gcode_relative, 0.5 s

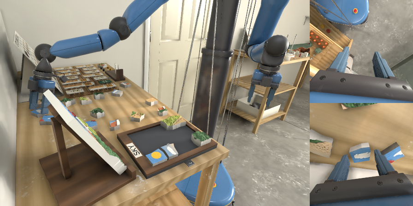R 615 -574 27, 34 -2 -94, 7 100 0, 63. L 219 236 91, 0 0 -100, 0 100 0, 60. Base. Camera 1062 122 416, -83 -35 -44, -41 91 5

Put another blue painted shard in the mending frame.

T1 G91 G1 X-0.1 Y0.6 Z-2.6 A0.0 B0.0 C0.0 S5.8
